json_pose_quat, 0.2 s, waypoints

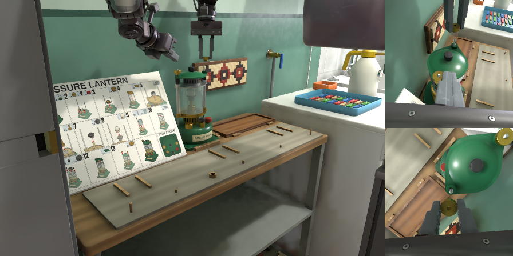R 594 -42 308, -9 9 -99, 69 73 0, 24. L 563 125 319, 20 -84 -50, -97 -23 0, 0. Base. Camera -243 740 433, 72 -61 -33, -65 -76 0
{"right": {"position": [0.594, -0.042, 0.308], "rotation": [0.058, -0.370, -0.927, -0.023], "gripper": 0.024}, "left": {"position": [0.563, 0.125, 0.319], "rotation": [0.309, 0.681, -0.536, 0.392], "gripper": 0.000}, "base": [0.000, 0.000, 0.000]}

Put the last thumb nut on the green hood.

{"right": {"position": [0.592, -0.039, 0.306], "rotation": [0.058, -0.370, -0.927, -0.022], "gripper": 0.018}, "left": {"position": [0.563, 0.126, 0.318]}}
